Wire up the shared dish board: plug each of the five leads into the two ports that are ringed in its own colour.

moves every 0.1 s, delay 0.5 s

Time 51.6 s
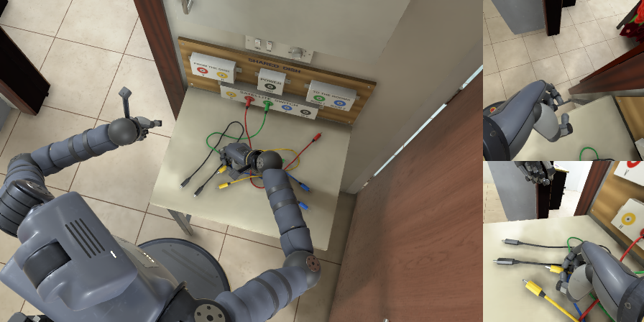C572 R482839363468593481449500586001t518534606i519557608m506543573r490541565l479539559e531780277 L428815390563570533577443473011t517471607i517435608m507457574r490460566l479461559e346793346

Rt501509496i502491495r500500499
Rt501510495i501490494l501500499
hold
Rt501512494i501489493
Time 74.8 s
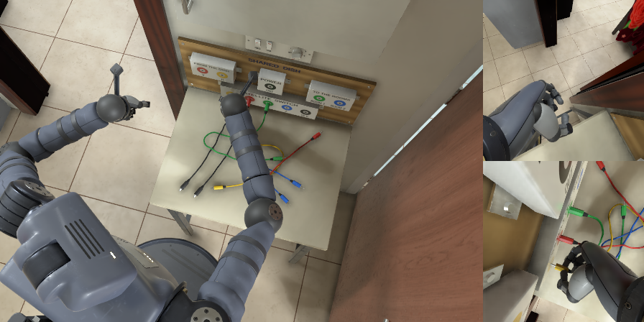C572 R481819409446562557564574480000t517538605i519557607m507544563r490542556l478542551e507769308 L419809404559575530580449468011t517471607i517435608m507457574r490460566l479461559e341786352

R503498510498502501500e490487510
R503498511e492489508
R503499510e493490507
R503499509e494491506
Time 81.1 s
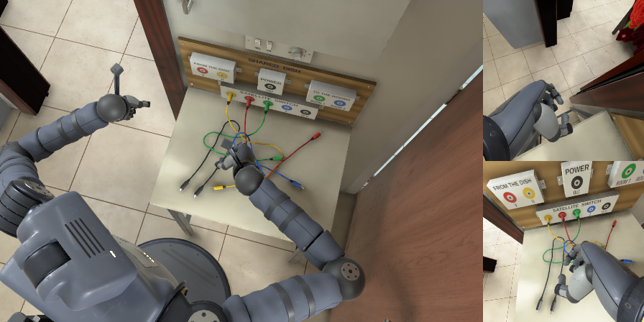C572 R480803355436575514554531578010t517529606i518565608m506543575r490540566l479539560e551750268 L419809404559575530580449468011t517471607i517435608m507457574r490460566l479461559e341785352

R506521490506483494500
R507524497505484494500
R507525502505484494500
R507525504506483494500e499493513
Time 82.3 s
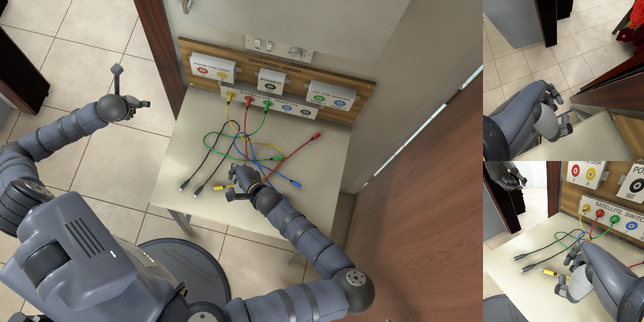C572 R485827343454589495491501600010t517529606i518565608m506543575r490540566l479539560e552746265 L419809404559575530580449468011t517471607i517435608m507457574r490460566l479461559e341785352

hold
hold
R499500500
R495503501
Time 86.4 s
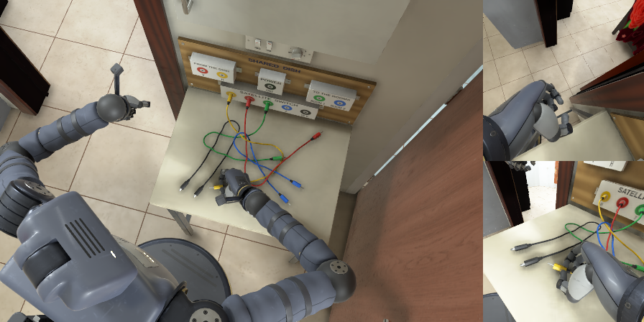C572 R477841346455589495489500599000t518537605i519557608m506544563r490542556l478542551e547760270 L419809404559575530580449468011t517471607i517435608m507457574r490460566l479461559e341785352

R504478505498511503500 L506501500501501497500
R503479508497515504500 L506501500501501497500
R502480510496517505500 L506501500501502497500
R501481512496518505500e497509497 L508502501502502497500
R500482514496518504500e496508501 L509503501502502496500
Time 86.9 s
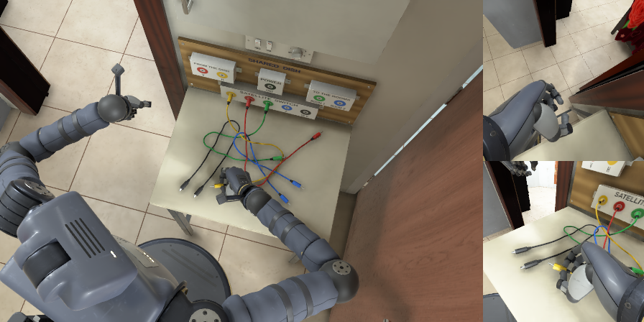C572 R479834347454588496494501600000t518537605i519557608m506544563r490543556l478542551e548757268 L420809404561573530579448467011t517471607i517435608m507457574r490460566l479461559e342786351

R499483516496518504500e495509505 L510503500502502496500
R498484516496518505500e494509507 L509502500502502496500
R498485516497518505500e493508510 L510502501502502496500
R497485517497518504500 L511502501502503495500
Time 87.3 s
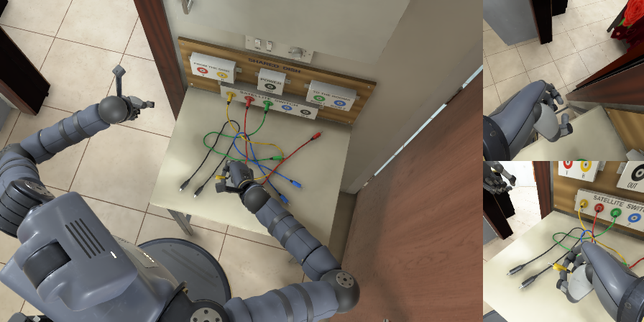C572 R479826351448585503516507598000t518537605i519557608m506544563r490543556l478542551e548761264 L423810404565570530576446464011t517471607i517435608m507457574r490460566l479461559e342787351

R497486517496518504500 L511503501502503495500
R497486517496518505500 L511503501502502495500
R497486517496518505500 L511503500502502495500
R497486517496517504500 L511503500502503495500
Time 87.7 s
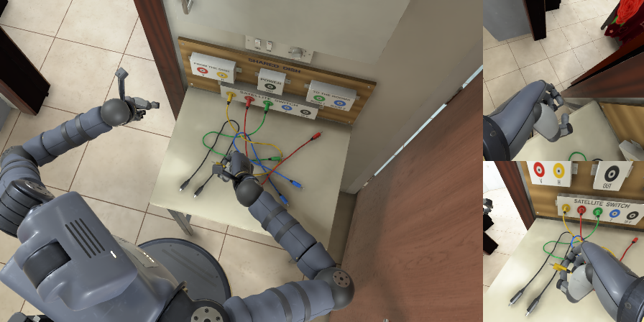C572 R479818359444582514544515589000t518537605i519557608m506544563r490543556l478542551e546764267 L428811404570565530571442460011t517471607i517435608m507457574r490460566l479461559e343788349

R497486518496517504500 L510502501502503496500
R497486518497518504500 L508502501501502496500
R497486517496518504500e487499523 L507502501501501497500
R496486517496518505500e486497524 L507502500501501497500
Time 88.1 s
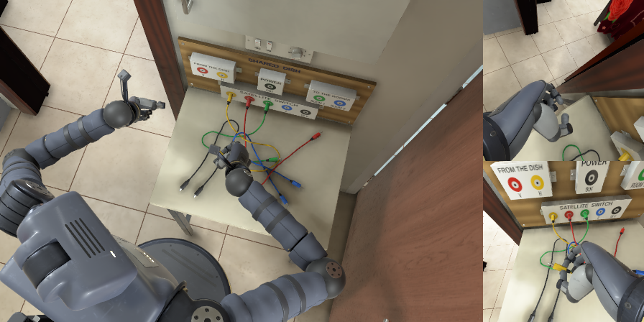C572 R477813366443579523562523575000t518537605i519557608m506544563r490543556l478542551e541767274 L433811405575559529565438456011t517471607i517435608m507457574r490460566l479461559e344790348

R496485518496518505500 L507501500501502497500
R496486517496518504500 L506501500501502498500
R497485517496517504500 L504501500501501498500
R497485518497517504500 L503501500
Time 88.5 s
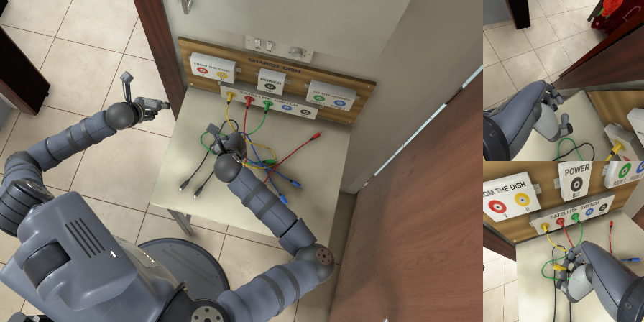C572 R476807374446577533577531555000t518537605i519557608m506544563r490543556l478542551e536768283 L437812405579554527560436453011t517471607i517435608m507457574r490460566l479461559e345792346

R497486518497518504500 L502500500501500499500
R496487518496518505500 L502500500501501499500
R497488519496518505500 L502501500
R498489520496518504500e478489523 L501501501500500499500
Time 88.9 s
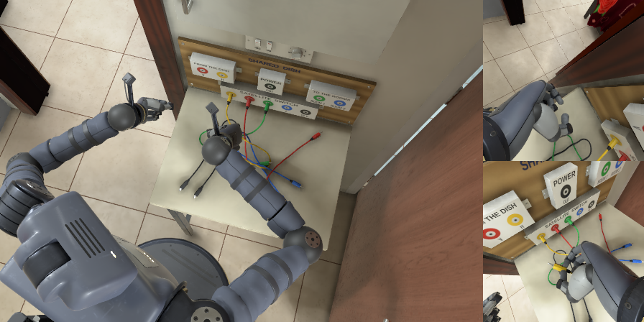C572 R475801381450576542586539531000t518537605i519557608m506544563r490543556l478542551e529768293 L439813405582551526557434450011t517471607i517435608m507457574r490460566l479461559e345792346

R499490520496518504500e478488522 L502500500
R499491521497518504500e476488521
R499494521497515504500e479486519
R501497520497513503500e483482517 L500500500
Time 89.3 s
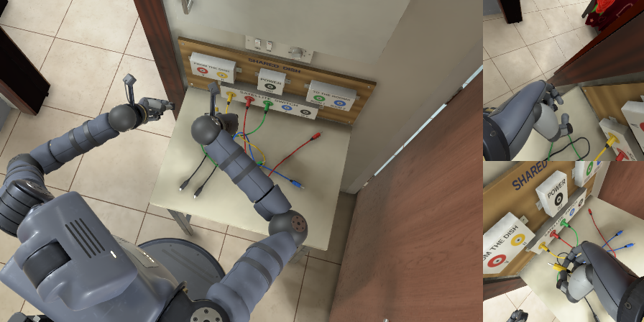C572 R474795390457575550588547505000t518537605i519557608m506544563r490543556l478542551e519766303 L440813405583550526556434449011t517471607i517435608m507457574r490460566l479461559e345793345

R503500518498509502500e489482512 L501500500500501499500
R503501514e493486508
R503501509e497492504
R502501505e500493502
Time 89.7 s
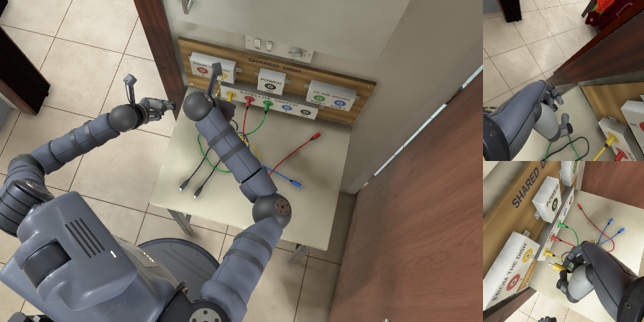C572 R474792399466576556584552481000t518537605i519557608m506544563r490543556l478542551e510760311 L441813405583549527555434449011t517471607i517435608m507457574r490460566l479461559e346793345

R500500503e501493502
R500500502e502493501 L500500500
Re501496501
hold
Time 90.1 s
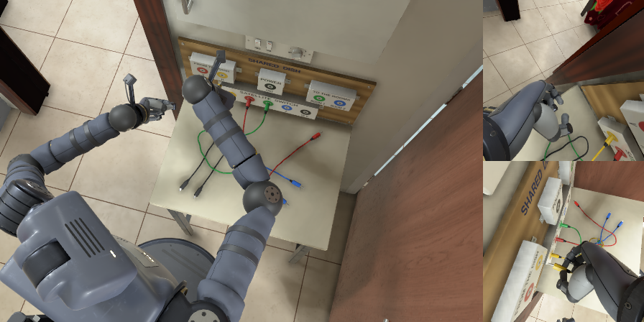C572 R475792405469576557581552473000t518537605i519557608m506544563r490543556l478542551e506754315 L441813405584548526554433449011t517471607i517435608m507457574r490460566l479461559e346793345

hold
hold
hold
R499501502500499501500
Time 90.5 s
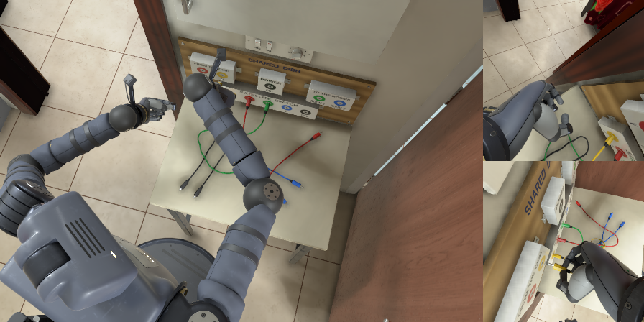C572 R475792407469576557581553474000t518537605i519557608m506544563r490543556l478542551e507752316 L441813405584548526554433449011t517471607i517435608m507457574r490460566l479461559e346793345

R499501504499498501500e499493502
R500501506499498501500e499490503
R501499507e497491504
R501500506500499500500e497492504
R501499505e498492503
R502500503e500492502
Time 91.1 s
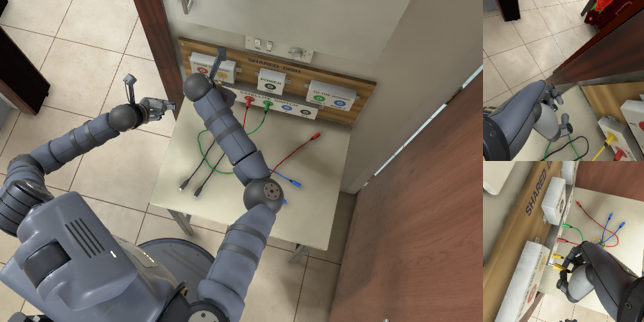C572 R475793407468576557581553474000t518537605i519557608m506544563r490543556l478542551e506751317 L441813405584548526554433449011t517471607i517435608m507457574r490460566l479461559e346793345

R501500502e500494501
hold
hold
R501500501
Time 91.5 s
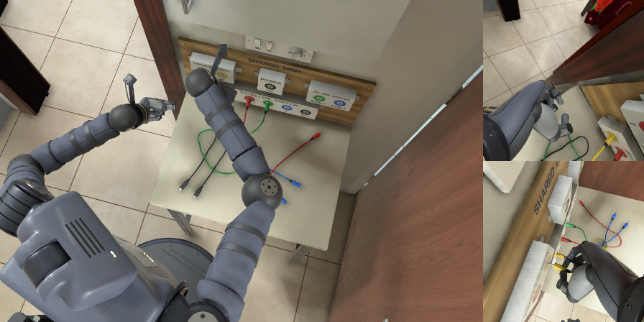C572 R475793410467576555581553475000t518537605i519557608m506544563r490543556l478542551e506747318 L441813405584548526554433449011t517471607i517435608m507457574r490460566l479461559e346793345

hold
hold
hold
hold
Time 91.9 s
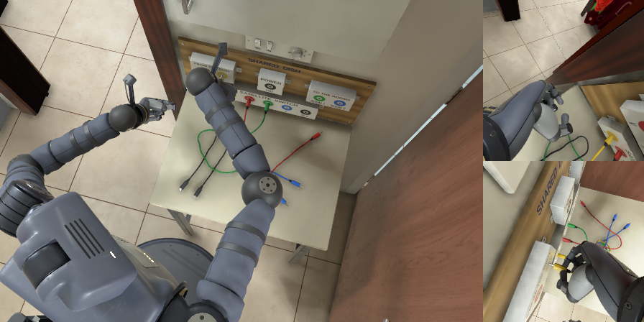C572 R475792410467576556581553476000t518537605i519558608m506544563r490543556l478542551e506745318 L441813405584548526554433449011t517471607i517435608m507457574r490460566l479461559e346793345

R502498501
R503496500500499499500
R504495500501499499500e506492499
R503495501501501500500e503491501
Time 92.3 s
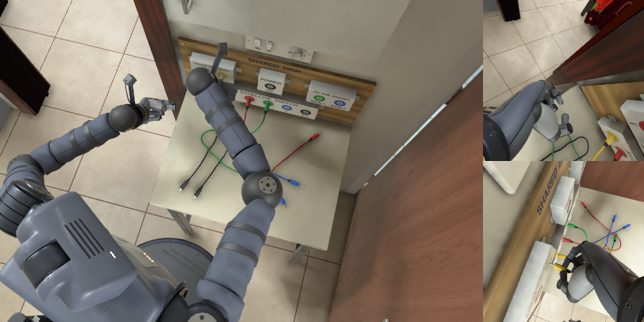C572 R476792410467576556581553476000t518537605i519558608m506544563r490543556l478542551e506745318 L441813405584548526554433449011t517471607i517435608m507457574r490460566l479461559e346793345

R502496504501504500500e497491503
R502498506501505499500
R502498507501505499500i508471474m500501500
R502498507500505500500
R503497508499505500500
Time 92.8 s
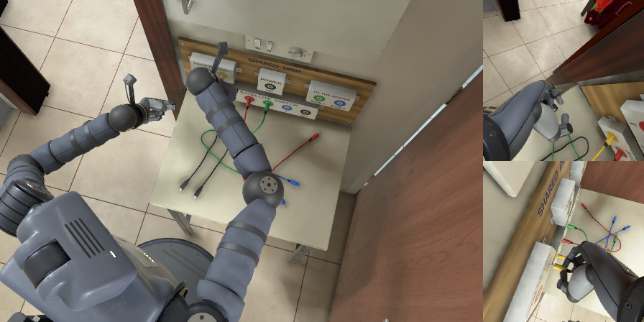C572 R476791410467576556582553477000t517538605i518558608m506544563r490543556l478542551e507743318 L441813405584548526554433449011t517471607i517435608m507457574r490460566l479461559e346793345

R503498509499504500500
R504499510t507527478i508469475
R505499512500501500500
R505499512
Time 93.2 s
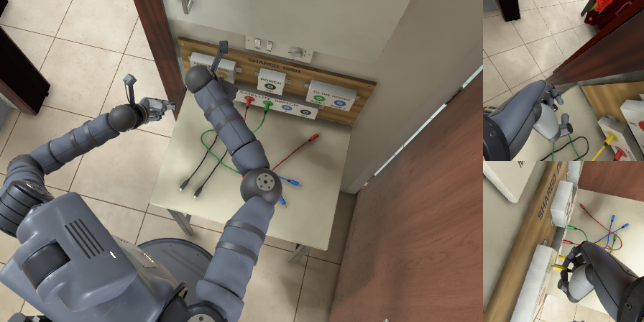C572 R476791412471576558580553471000t516538605i518559608m506545563r490543556l478542551e504742320 L441813405584548526554433449011t517471607i517435608m507457574r490460566l479461559e346793345

R504500511
R505501512
hold
R504501508
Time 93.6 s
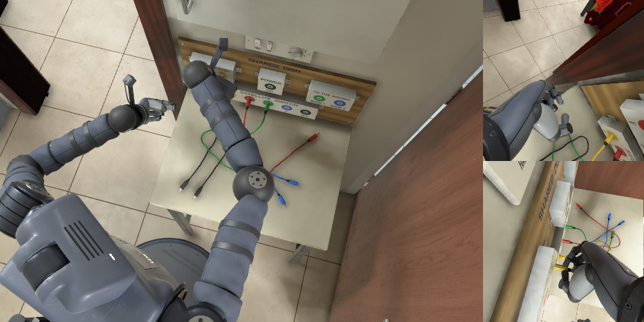C572 R477791413473577558579552467000t514540604i518560608m506545563r490543556l478542551e500741321 L441813405584548526554433449011t517471607i517435608m507457574r490460566l479461559e346793345

R504501505
R503501503
R502501501
R502501500
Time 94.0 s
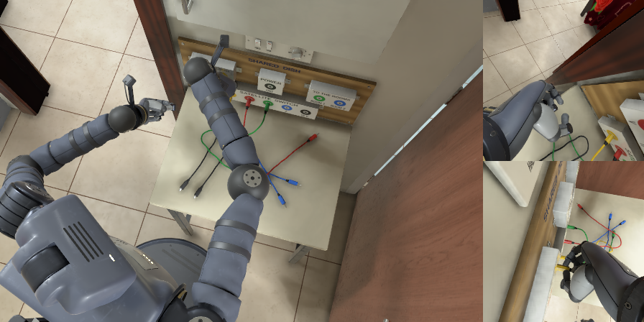C572 R477791414473577558578552466000t511541603i518561608m506545563r490543556l478542551e498741322 L441812404584548526554434449011t517471607i517435608m507457574r490460566l479461559e346793345

R502501500
hold
hold
R501501500t509524481i507469476l500500501
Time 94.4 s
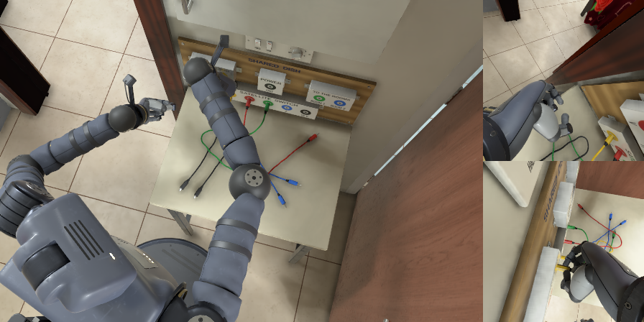C572 R477791414473577558578552467000t512541603i518560608m506545563r490543556l478542551e499741321 L441813405584548526554433449011t517471607i517435608m507457574r490460566l479461559e346793345

R501501499t508515490i505479486m500499504r500499502l501498502
R501500498t505499500i501495497m500499506r500498506l501498506
Rt504490504i499505500m500499509 L500499500
Rt504489502i499507500m500500505r500499504l500499503
R499498498t503490502i499507500r500500502l500500502 L499499499
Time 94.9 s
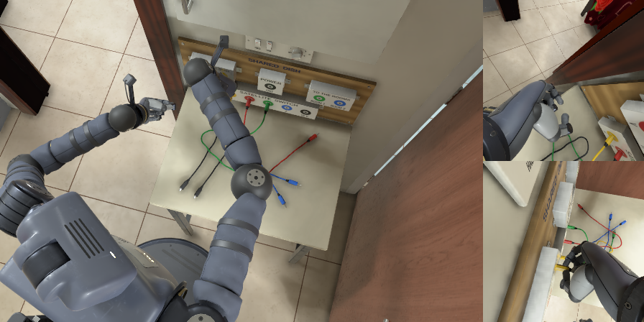C572 R477791414473577558579552467000t513540604i518560608m506545563r490543556l478542551e500741321 L441813405584548526554433449011t517471607i517435608m507457574r490460566l479461559e346793345

R500494492t501496500i500503500m500500502r500500502 L500500500
R502490484t499500500i500499500r500500502l500500502 L501501500
R505487473499500498500i500499500m500499502r500500502
R507486463498501495500i500499500r500500502e530493487
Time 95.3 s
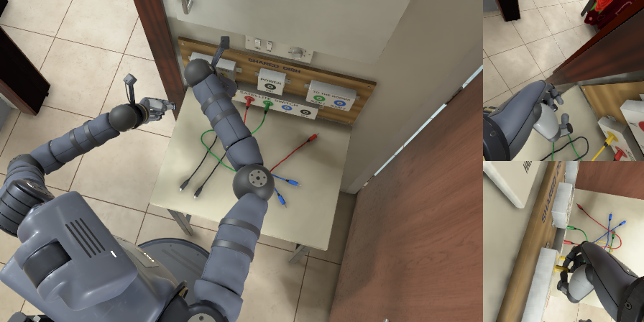C572 R477791414473577558578552467007t517532607i518563608m506544571r490541562l478540556e501741321 L441813405584548526554433449011t517471607i517435608m507457574r490460566l479461559e346793345

R509491456497501493500m500500501l501500501e532493484
R511499452497501493500r500499501
R514507451497501493500l501499501
R517514452496501493500e525520479
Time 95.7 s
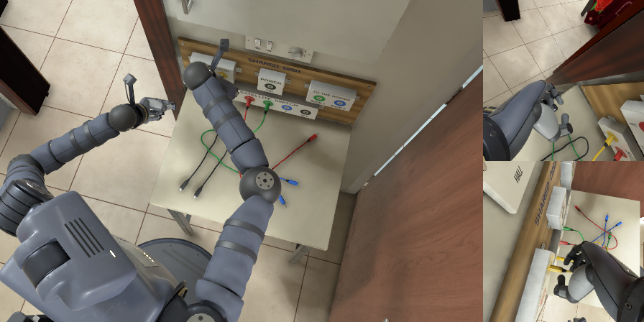C572 R478787407474577558579551467011t517528607i517565608m506544573r490541564l478540558e508741318 L441813405584548526554433449011t517471607i517435608m507457574r490460566l479461559e346793345

R523519458496501493500e522528477
R529523466496501492500e520524477
R536525479497501492500e519513479
R541526491497501493500
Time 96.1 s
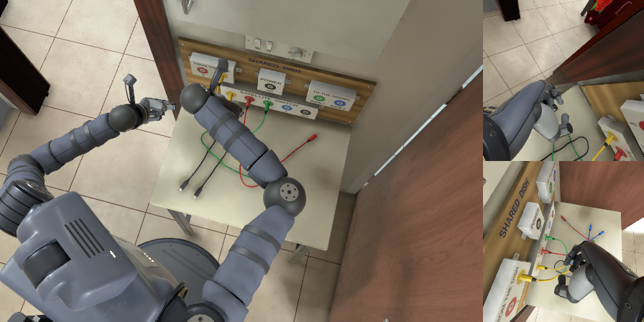C572 R483786387483581556583542464011t517528607i518565608m506544574r490540566l479539559e521740311 L441813405584548526554433449011t517471607i517435608m507457574r490460566l479461559e346793345

R544526501496501493500 L501500501501500500500
R545526506496501492500
R545524509497501492500 L500500500
R544524510497501493500e502502497
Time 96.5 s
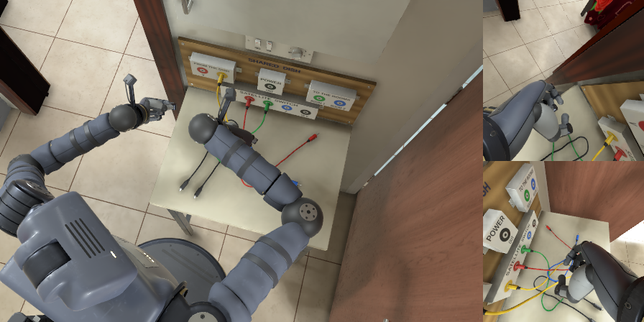C572 R495795373493585552587531461011t517528607i518565608m506544574r490540566l479539560e530749301 L441813405584548526554433449011t517471607i517435608m507457574r490460566l479461559e346793345

R544524509497501493500e500502499
R544524509498501492500e498504501 L500500500
R543526509498501492500e495507503
R540528510497501493500
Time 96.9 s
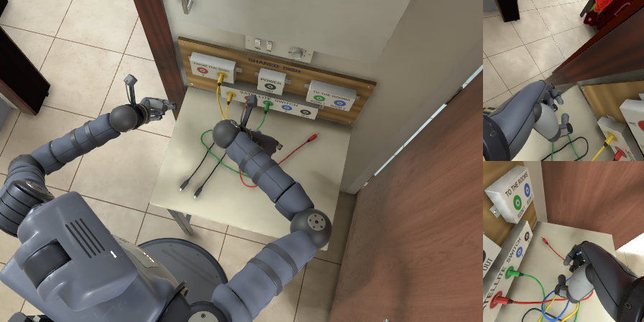C572 R517808375504588547589518458011t517528607i518565608m506544574r490540566l479539560e534751297 L441813405584548526554434448011t517471607i517435608m507457574r490460566l479461559e346793345

R532529509498501494500
R523527507499501495500
R512522504
R505515503500500499500
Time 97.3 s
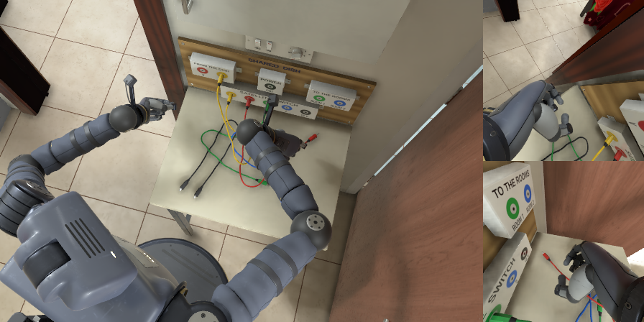C572 R534817378514589543590507457011t517528607i518565608m506544574r490540566l479539560e533753297 L441813405584548526554434448011t517471607i517435608m507457574r490460566l479461559e346793345

R501510501
R500505501
R499502501
hold
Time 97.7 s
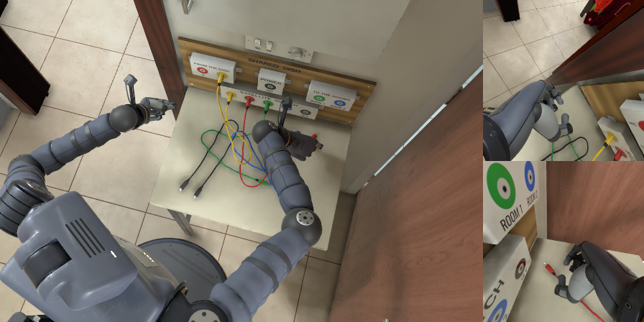C572 R545828381520589541590500456011t517528607i518565608m506544574r490540566l479539560e528758300 L441813406584548526554434448011t517471607i517435608m507457574r490460566l479461559e346793345

hold
R500500499
R501501500
R504503503
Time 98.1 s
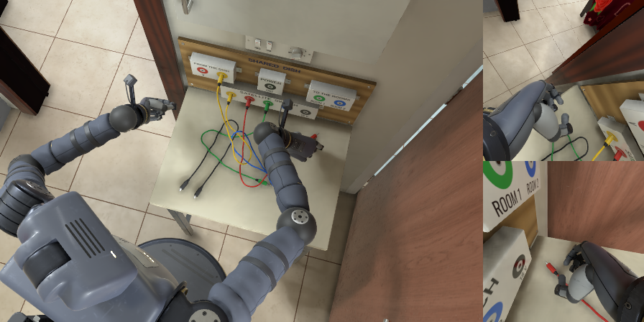C572 R546831382520589541590500456011t517528607i518565608m506544574r490540566l479539560e526760300 L441813405584548526554434448011t517471607i517435608m507457574r490460566l479461559e346793345

R507506506500499500500
R510510508
R511513509500498500500
R509514508
R506513505
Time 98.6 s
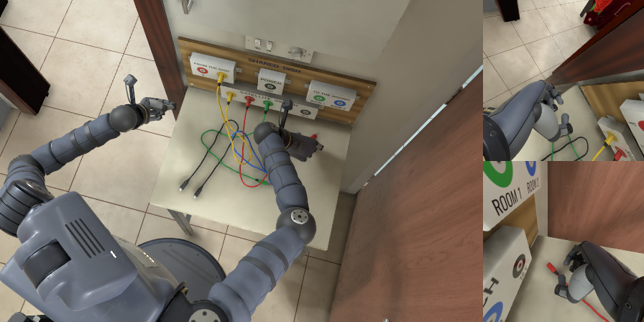C572 R546832382520589541590500456011t517528607i518565608m506544574r490540566l479539560e525760301 L441813405584548526554434448011t517471607i517435608m507457574r490460566l479461559e346793345

R503511502
R501508501
hold
R500501500
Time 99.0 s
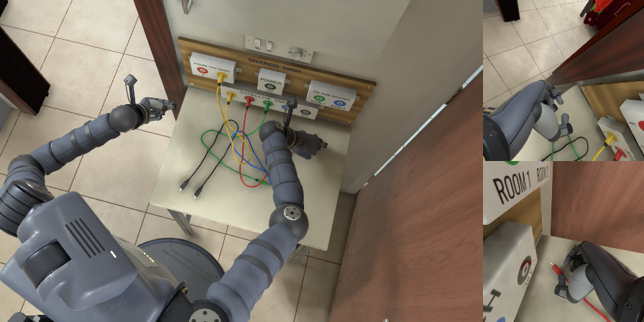C572 R550837386519589541591500458011t517528607i518565608m506544574r490540566l479539560e520763303 L441813405584548526554434448011t517471607i517435608m507457574r490460566l479461559e346793345

R500500500
hold
hold
hold
